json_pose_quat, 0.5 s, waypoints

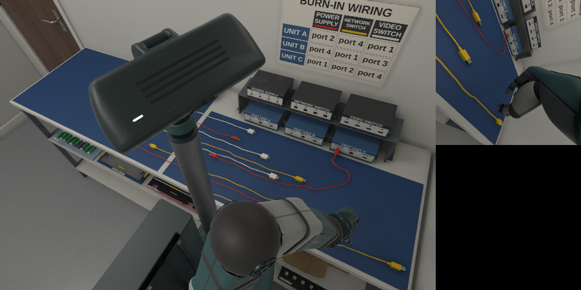R 301 376 973, 46 0 -89, 0 100 0, 17, tips 15 25 124, 15 69 126, 7 44 74. Base. Camera 171 -39 1819, -38 49 -78, 86 50 -10
{"arm": {"position": [0.301, 0.376, 0.973], "rotation": [0.239, -0.002, 0.971, 0.001], "gripper": 0.017, "thumb": [0.015, 0.025, 0.124], "index": [0.015, 0.069, 0.126], "middle": [0.007, 0.044, 0.074]}, "base": [0.000, 0.000, 0.000]}

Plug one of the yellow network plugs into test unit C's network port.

{"arm": {"position": [0.301, 0.376, 0.974], "thumb": [0.015, 0.024, 0.124]}, "base": [0.124, 0.000, 0.001]}
